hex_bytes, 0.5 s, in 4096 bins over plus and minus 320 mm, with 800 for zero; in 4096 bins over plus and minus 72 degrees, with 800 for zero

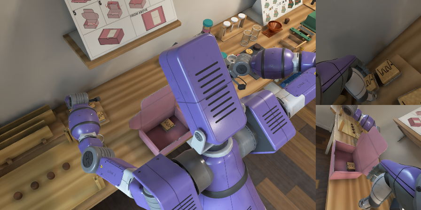R 234 943 750, -3 99 11, -100 -3 4, 58, tips 15 10 125, 21 83 126, 4 84 125, -12 84 122. L -373 1095 754, -10 99 -4, 55 2 -83, 48, tips 16 -16 124, 21 -79 125, 4 -80 125, -12 -79 122. Base. Camera 1121, 2 81 59, 100 -2 0

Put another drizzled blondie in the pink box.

8008008008008008006428008008008008008008008008008008008007F581276180180081DAC97FB7F37FF8008138027FF8167FA800800800800800800
